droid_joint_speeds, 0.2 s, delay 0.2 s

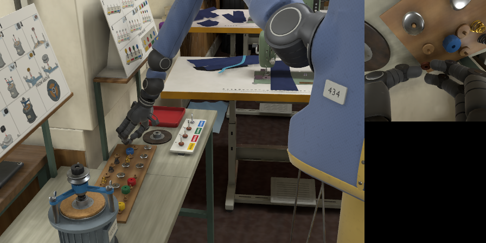R joints 45 120 -107 112 -10 -17 67, 187 -929 38, 26 -35 -90, 96 22 19, 9, tips 0 -18 159, 15 18 161, -15 9 159. Torso joints 744. Base. Camera 1062 539 936, -55 -71 -44, -78 63 -4

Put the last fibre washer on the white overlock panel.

[0.03, 0.27, -0.44, 0.01, 0.46, 0.32, -0.57, 1.00, 0.000, 0.000, 0.000, 0.000, 0.000, 0.000, 0.000, 0.000, 0.000, 0.005, 0.000, 0.000, 0.00]
